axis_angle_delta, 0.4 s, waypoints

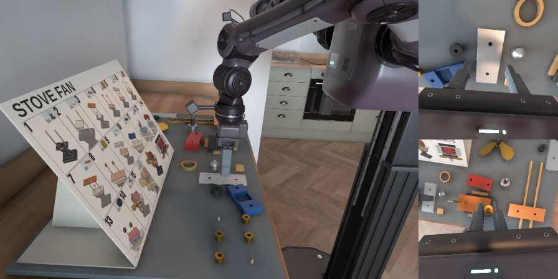R 452 -51 228, 45 10 -89, 23 -97 1, 15. L 455 205 59, 0 0 -100, 0 -100 0, 62. Base. Camera 499 789 381, 0 -91 -40, -100 -2 5

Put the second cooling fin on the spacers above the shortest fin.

right position: -1.3 1.1 -0.3; rotation: 0.05 0.22 0.97 1.3; gripper: 0.0
left position: 0.0 0.0 0.0
base: 0.0 0.0 0.0
